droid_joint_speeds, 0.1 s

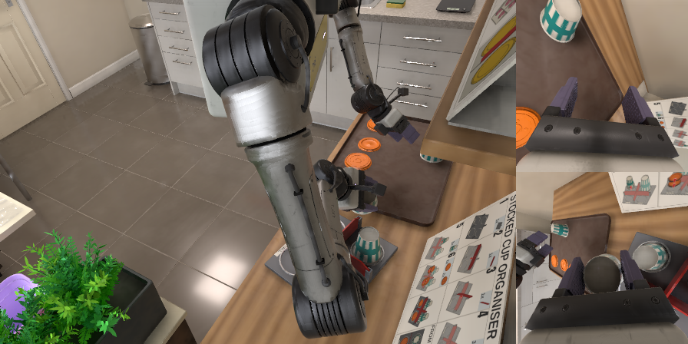R joints 20 24 -104 115 -35 -70 -61, 204 36 198, 63 45 -64, 8 -85 -52, 55. L joints 6 67 -74 110 -40 -42 -27, 301 355 159, 72 -8 -69, 40 -76 51, 72. Torso joints 651. Base. Camera 190 -671 896, -27 71 -65, 96 26 -11

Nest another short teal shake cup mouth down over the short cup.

[0.09, -0.09, -0.07, 0.00, 0.20, -0.49, -0.60, 0.42, 0.34, -0.11, -0.08, -0.30, 0.68, -0.28, -0.83, 0.23, 0.000, 0.000, 0.000, 0.00]
